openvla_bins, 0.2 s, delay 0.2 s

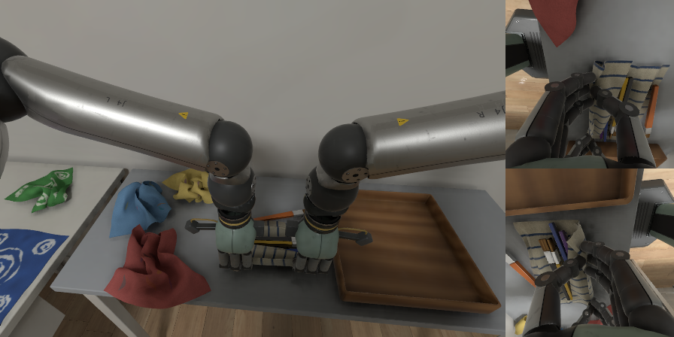R 117 203 532, -2 75 66, -10 65 -75, 0, tips 0 -14 144, 23 -4 145, 0 2 148, -23 -2 145. L -31 199 545, 1 76 65, 10 -65 75, 0, tips 0 9 145, 23 0 145, 0 -7 148, -23 1 145. Base. Camera 551, 0 -76 -65

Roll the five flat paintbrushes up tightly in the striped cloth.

128 128 132 128 128 128 0 128 128 128 128 128 128 128 128 128 128 128 128 128 129 130 128 128 128 0 128 128 128 128 128 128 128 128 128 128 128 128 128 128 128
